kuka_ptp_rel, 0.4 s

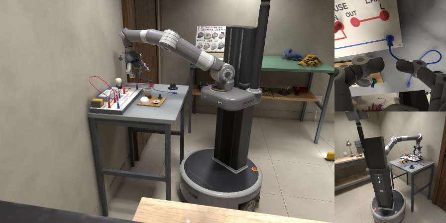R joints 18 57 -74 73 9 120 26, 398 -481 920, -9 18 -98, -89 -46 0, 18, tips 0 -22 158, 30 115 165, 0 19 160, -30 120 161. Torso joints 606. Base. Camera 1254 1045 1396, -54 -74 -39, -80 59 -1

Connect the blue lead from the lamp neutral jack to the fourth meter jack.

PTP_REL {A1 0.91, A2 -4.24, A3 0.74, A4 -2.85, A5 -6.53, A6 4.93, A7 -5.27}
GRIP(18.1)
SET_index({index_x 0.0, index_y 2.1, index_z -1.4})
SET_ring({ring_x 0.0, ring_y 1.1, ring_z -0.5})
